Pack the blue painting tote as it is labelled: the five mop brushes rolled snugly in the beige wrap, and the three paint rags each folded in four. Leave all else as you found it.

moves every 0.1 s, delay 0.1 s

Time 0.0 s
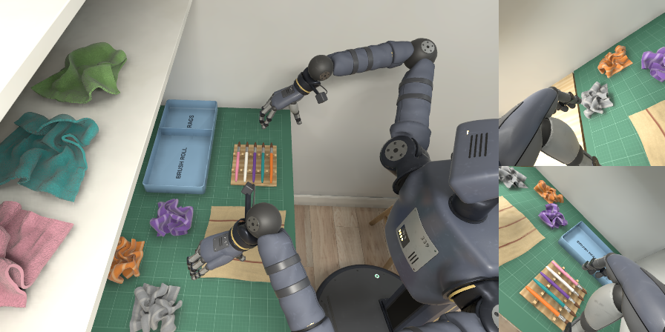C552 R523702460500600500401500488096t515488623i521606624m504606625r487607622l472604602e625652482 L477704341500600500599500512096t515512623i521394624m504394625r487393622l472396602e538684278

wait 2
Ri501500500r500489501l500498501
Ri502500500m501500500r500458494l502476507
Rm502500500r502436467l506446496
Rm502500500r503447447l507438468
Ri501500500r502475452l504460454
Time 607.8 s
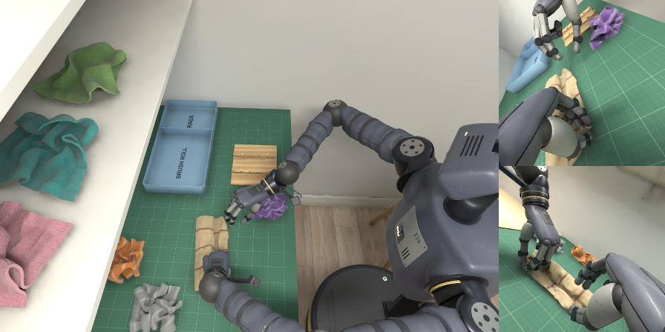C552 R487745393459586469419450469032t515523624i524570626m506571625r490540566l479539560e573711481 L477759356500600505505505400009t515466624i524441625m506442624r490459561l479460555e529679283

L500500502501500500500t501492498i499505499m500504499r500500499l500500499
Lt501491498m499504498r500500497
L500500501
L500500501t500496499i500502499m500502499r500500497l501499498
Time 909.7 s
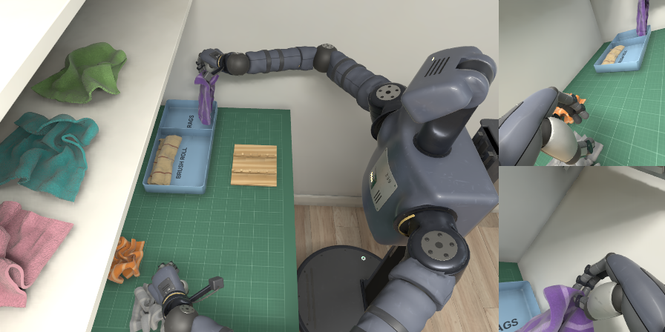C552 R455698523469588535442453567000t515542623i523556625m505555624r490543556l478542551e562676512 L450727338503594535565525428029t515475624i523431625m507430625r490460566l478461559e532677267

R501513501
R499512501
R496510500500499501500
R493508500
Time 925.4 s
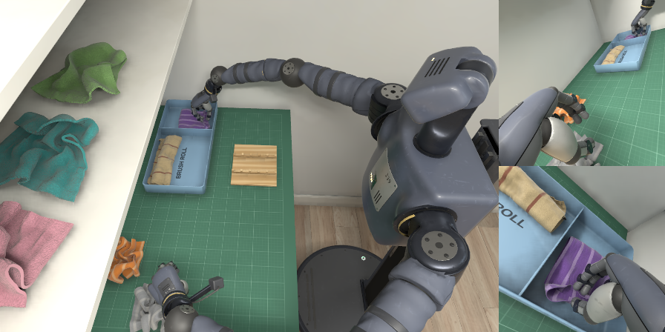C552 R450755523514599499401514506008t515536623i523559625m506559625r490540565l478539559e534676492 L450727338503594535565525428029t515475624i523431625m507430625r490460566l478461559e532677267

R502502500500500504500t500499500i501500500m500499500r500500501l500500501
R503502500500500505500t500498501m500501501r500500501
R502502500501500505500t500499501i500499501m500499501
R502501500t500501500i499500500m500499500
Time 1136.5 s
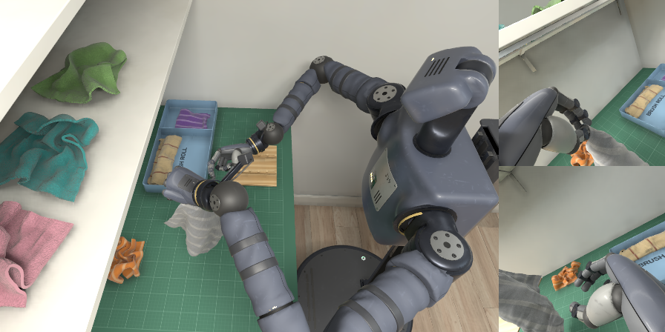C552 R473717417463534413408500539023t515528624i523566625m506566625r490540566l479539560e561686510 L457674374480592534583534456000t516456622i524445624m506446624r490457556l478458551e522661277

R500500500
hold
hold
hold
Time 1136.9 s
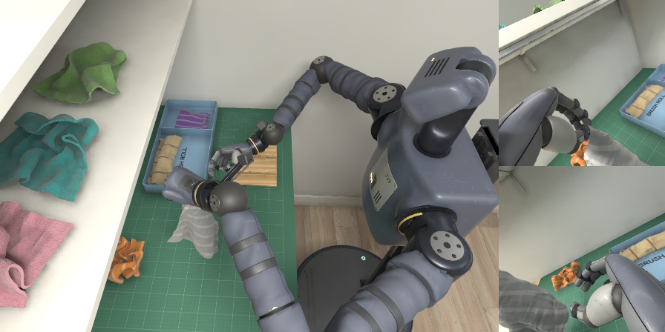C552 R473717417463534413408500539023t515528624i523566625m506566625r490540566l479539560e561686510 L457674374480592534583534456000t516456622i524445624m506446624r490457556l478458551e522661277

hold
hold
hold
hold
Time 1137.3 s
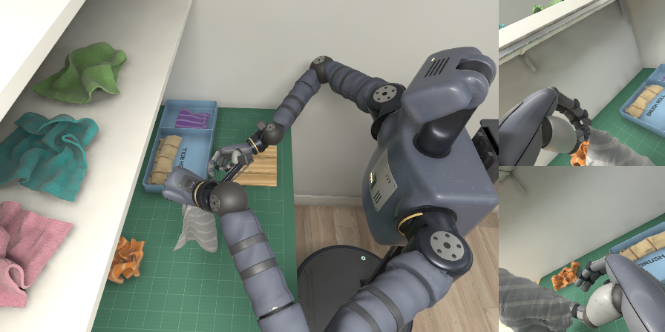C552 R473717417463534413408500539023t515528624i523566625m506566625r490540566l479539560e561686510 L457674374480592534583534456000t516456622i524445624m506446624r490457556l478458551e522661277

hold
hold
hold
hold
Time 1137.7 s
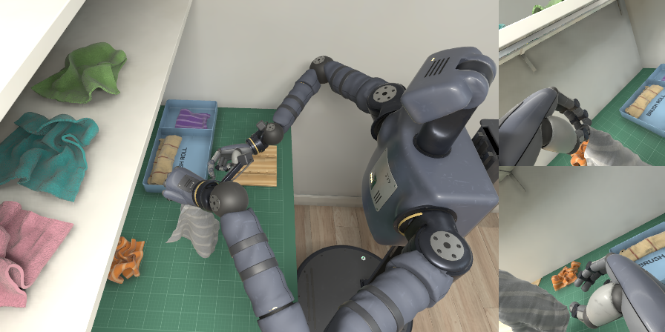C552 R473717417463534413408500539023t515528624i523566625m506566625r490540566l479539560e561686510 L457674374480592534583534456000t516456622i524445624m506446624r490457556l478458551e522661277

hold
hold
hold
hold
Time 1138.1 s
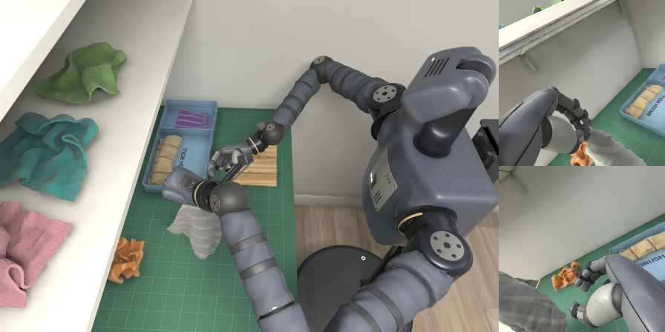C552 R473717417463534413408500539023t515528624i523566625m506566625r490540566l479539560e561686510 L457674374480592534583534456000t516456622i524445624m506446624r490457556l478458551e522661277

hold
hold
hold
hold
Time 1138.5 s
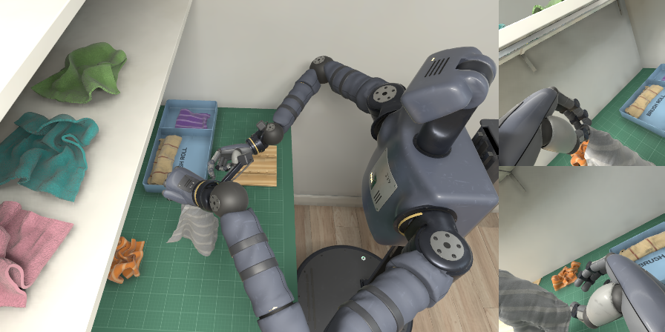C552 R473717417463534413408500539023t515528624i523566625m506566625r490540566l479539560e561686510 L457674374480592534583534456000t516456622i524445624m506446624r490457556l478458551e522661277

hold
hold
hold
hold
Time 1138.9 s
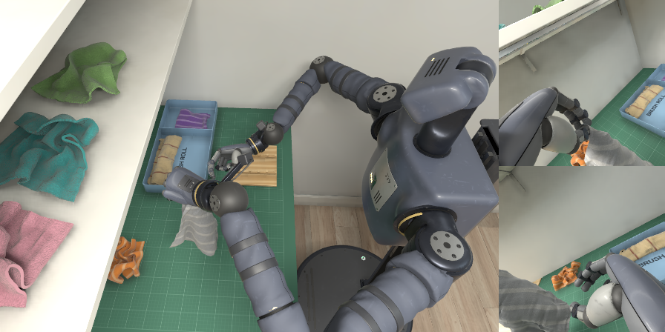C552 R473717417463534413408500539023t515528624i523566625m506566625r490540566l479539560e561686510 L457674374480592534583534456000t516456622i524445624m506446624r490457556l478458551e522661277

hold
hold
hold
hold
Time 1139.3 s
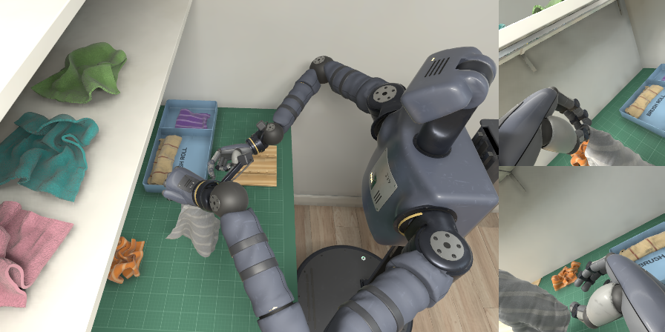C552 R473717417463534413408500539023t515528624i523566625m506566625r490540566l479539560e561686510 L457674374480592534583534456000t516456622i524445624m506446624r490457556l478458551e522661277

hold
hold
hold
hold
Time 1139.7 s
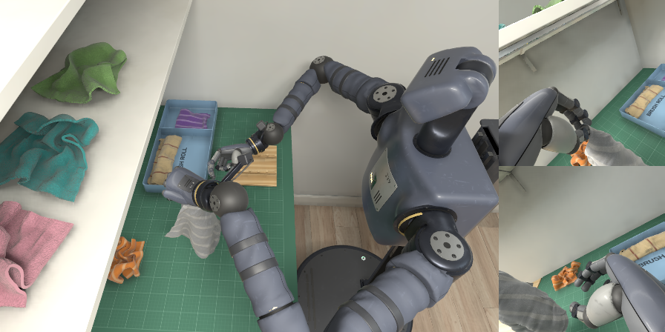C552 R473717417463534413408500539023t515528624i523566625m506566625r490540566l479539560e561686510 L457674374480592534583534456000t516456622i524445624m506446624r490457556l478458551e522661277

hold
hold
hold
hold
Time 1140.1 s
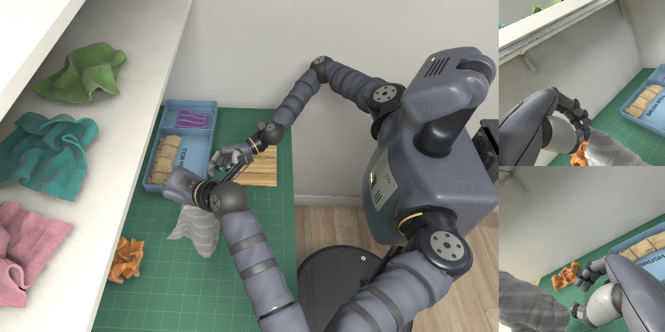C552 R473717417463534413408500539023t515528624i523566625m506566625r490540566l479539560e561686510 L457674374480592534583534456000t516456622i524445624m506446624r490457556l478458551e522661277

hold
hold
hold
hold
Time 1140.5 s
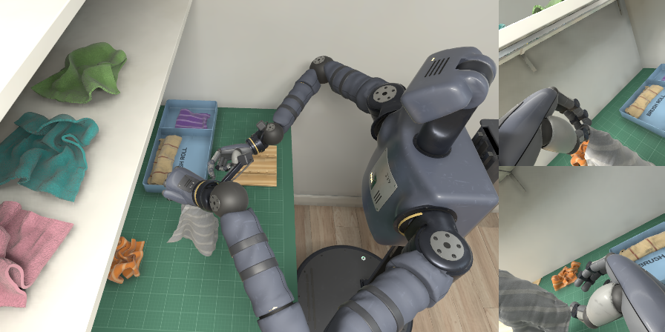C552 R473717417463534413408500539023t515528624i523566625m506566625r490540566l479539560e561686510 L457674374480592534583534456000t516456622i524445624m506446624r490457556l478458551e522661277

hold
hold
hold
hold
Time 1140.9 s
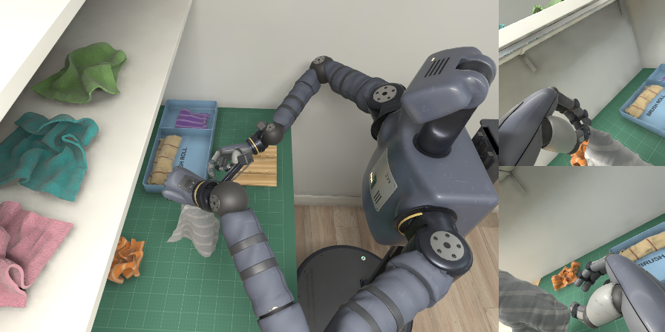C552 R473717417463534413408500539023t515528624i523566625m506566625r490540566l479539560e561686510 L457674374480592534583534456000t516456622i524445624m506446624r490457556l478458551e522661277

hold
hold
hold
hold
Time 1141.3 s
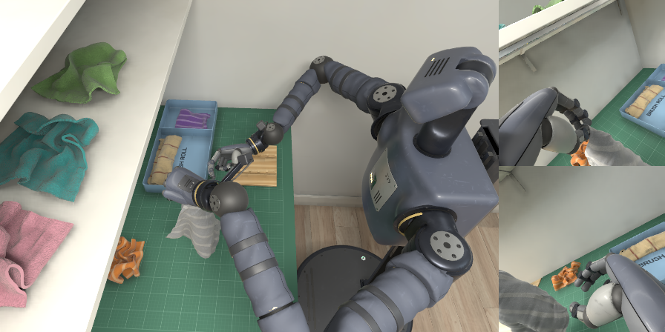C552 R473717417463534413408500539023t515528624i523566625m506566625r490540566l479539560e561686510 L457674374480592534583534456000t516456622i524445624m506446624r490457556l478458551e522661277

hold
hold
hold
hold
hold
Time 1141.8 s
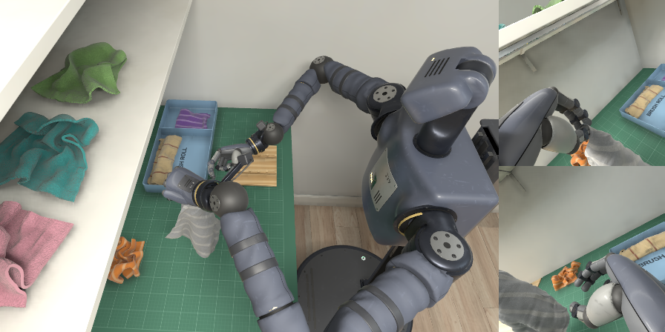C552 R473717417463534413408500539023t515528624i523566625m506566625r490540566l479539560e561686510 L457674374480592534583534456000t516456622i524445624m506446624r490457556l478458551e522661277

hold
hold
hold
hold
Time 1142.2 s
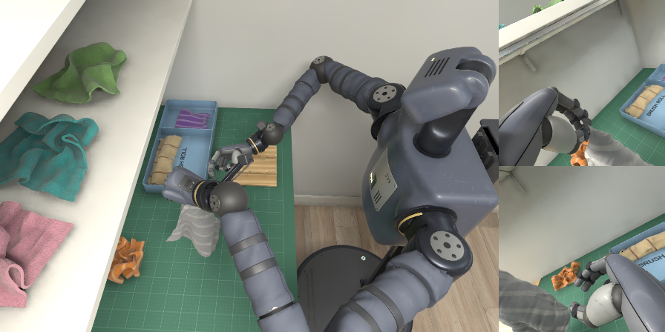C552 R473717417463534413408500539023t515528624i523566625m506566625r490540566l479539560e561686510 L457674374480592534583534456000t516456622i524445624m506446624r490457556l478458551e522661277

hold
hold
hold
L499503488500496500500
L497506477500492501500
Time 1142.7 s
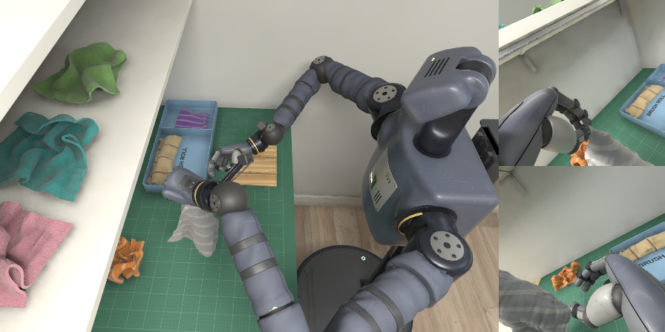C552 R473717417463534413408500539023t515528624i523566625m506566625r490540566l479539560e561686510 L457674374480592534583534456000t516456622i524445624m506446624r490457556l478458551e522661277

L497507471500490501500
L497507471500489501500
L497507472500489500500
L497507473500490500500
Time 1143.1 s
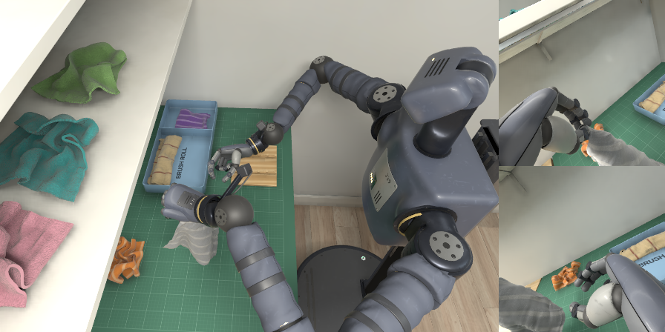C552 R473717417463534413408500539023t515528624i523566625m506566625r490540566l479539560e561686510 L455677362474591531588536468000t516456622i524445624m506446624r490457556l478458551e527663271

L496507473500490501500
L496507473500490501500e512501488
L497507473500490500500e512500489
L498507473500490501500e512501488
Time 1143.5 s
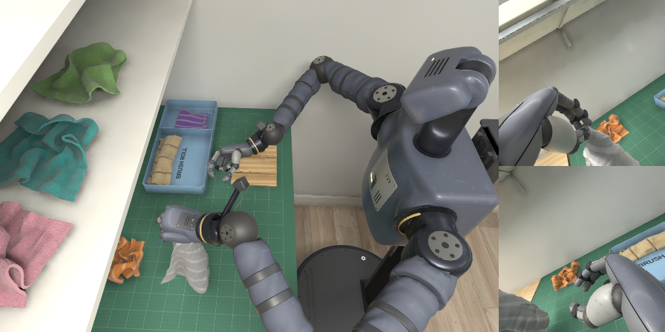C552 R473717417463534413408500539023t515528624i523566625m506566625r490540566l479539560e561686510 L453680350469591527591536482000t516456622i524445624m506446624r490457556l478458551e532665265

L499510474500489501500
L501514478500490501500
L505517484500494501500
L508519491500498501500
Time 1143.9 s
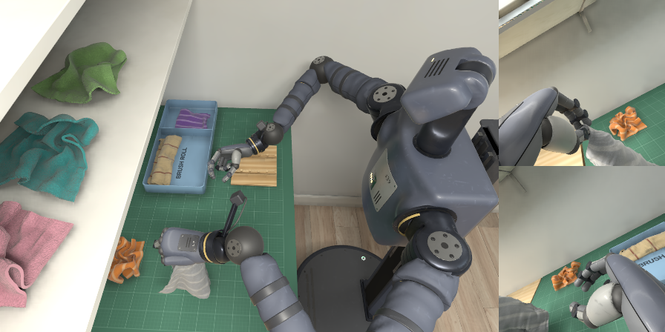C552 R473717417463534413408500539023t515528624i523566625m506566625r490540566l479539560e561686510 L453684339464591522593538497000t516456622i524445624m506446624r490457556l478458551e537666261

L510519496500500502500
L511520499500501502500
L511520501
L511519501500501501500
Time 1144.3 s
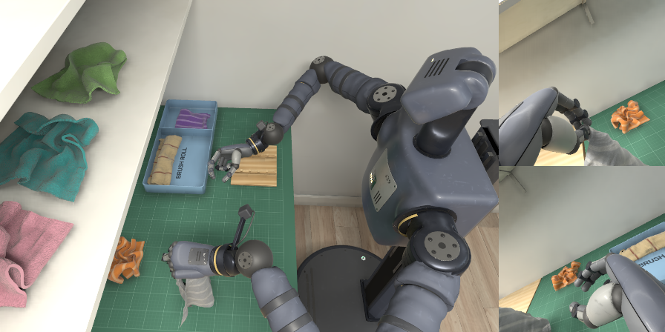C552 R473717417463534413408500539023t515528624i523566625m506566625r490540566l479539560e561686510 L457693337461590522592540498000t516456622i524445624m506446624r490457556l478458551e542670258

L511519501500501502500
L512520501500501502500
L512520501500501501500
L512519502500501501500
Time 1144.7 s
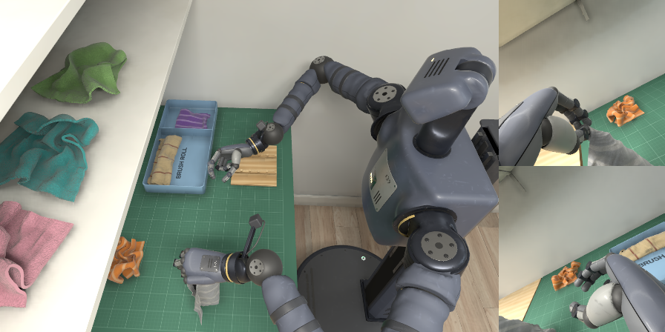C552 R473717417463534413408500539023t515528624i523566625m506566625r490540566l479539560e561686510 L462701337459589522591542497000t516456622i524445624m506446624r490457556l478458551e545674256

L513517504500503501500
L513515506500506501500
L514512508499507501500
L514510509499508500500
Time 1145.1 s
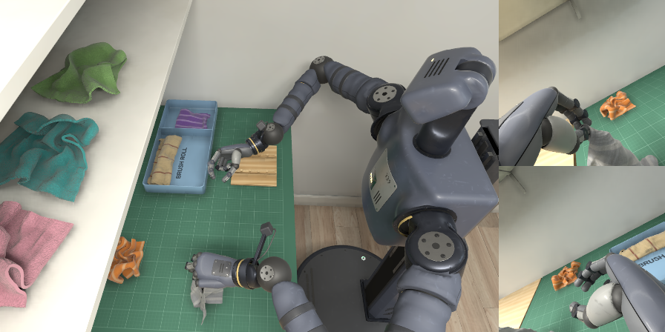C552 R473718417463534413408500539023t515528624i523566625m506566625r490540566l479539560e561686510 L467709339459588524590544492000t516456622i524445624m506446624r490457556l478458551e548677254

L514509510499509500500e505497497
L515509510499510500500
L514508511500510500500
L514508511500509500500
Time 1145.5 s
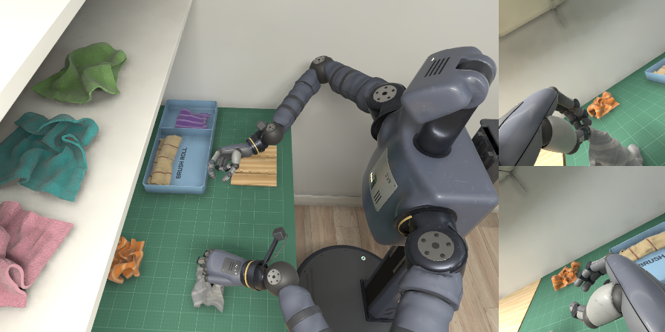C552 R473717417463534413408500539023t515528624i523566625m506566625r490540566l479539560e561686510 L473713343462588528587544480000t516456622i524445624m506446624r490457556l478458551e551676253

L513507513499509500500
L511506515499510500500
L509505516499511500500
L506504517499512500500
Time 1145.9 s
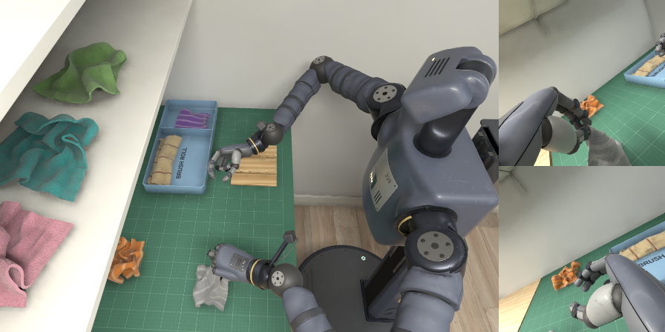C552 R473717417463534413408500539023t515528624i523566625m506566625r490540566l479539560e561686510 L479716349466589532584544467000t516456622i524445624m506446624r490457556l478458551e551677253

L504503519499512500500
L502502520499512499500
L500501519498512499500
L499501520498512500500
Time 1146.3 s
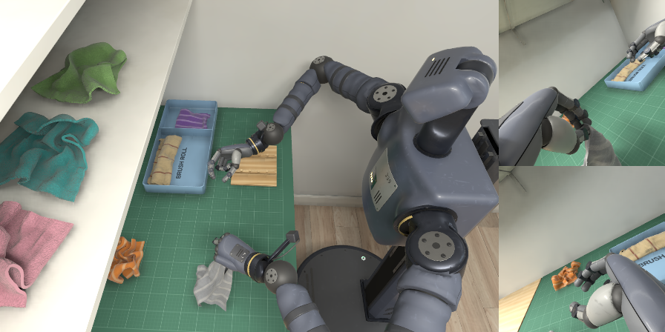C552 R473717417463534413408500539023t515528624i523566625m506566625r490540566l479539560e561686510 L481718357473589536577543452000t516456622i524445624m506446624r490457556l478458551e547677255

L498501520499512500500
L495501519499512499500e480486512
L492500518499512500500e478481515
L489500517498511500500e479478514
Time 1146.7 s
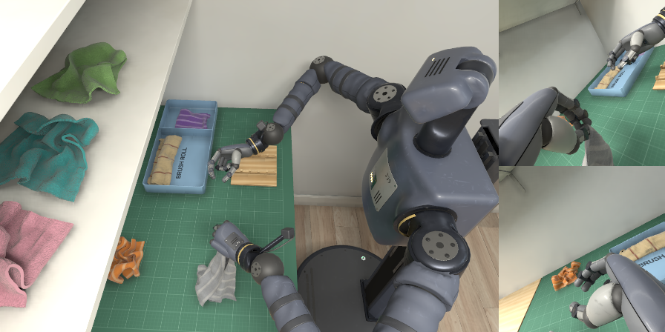C552 R473717417463534413408500539023t515528624i523566625m506566625r490540566l479539560e561686510 L481718366480590538567541438000t516456622i524445624m506446624r490457556l478458551e539673260

L487500515498511500500t501494498
L486500513499510500500
L486499510499508500500e482470520
L487499507499506500500e487478516
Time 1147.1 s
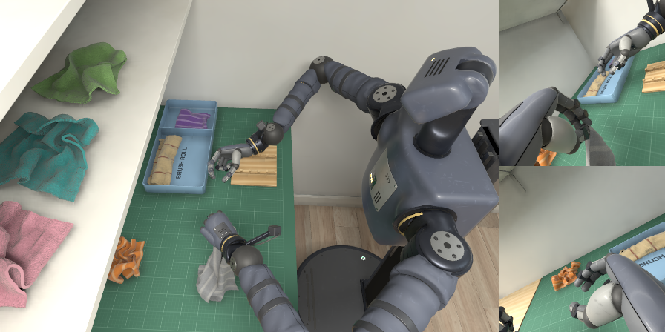C552 R473717417463534413408500539023t515528624i523566625m506566625r490540566l479539560e561686510 L475719372486591539555540427000t516456622i524445624m506446624r490457556l478458551e530662268

L488499506499505500500e490494512
L487499508499507501500e492516508
L485499509499509500500e492531507
L482498508499509500500e492532510
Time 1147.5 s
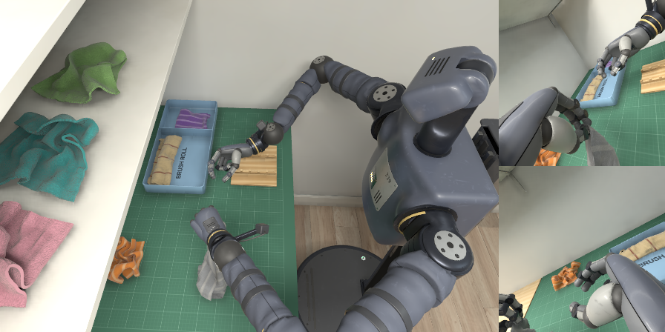C552 R473717417463534413408500539023t515528624i523566625m506566625r490540566l479539560e561686510 L470718376489592538548538421000t516456622i524445624m506446624r490457556l478458551e525659273

L481496507499508500500
L482496505499507500500
L481495502499505500500
L480494500499504500500
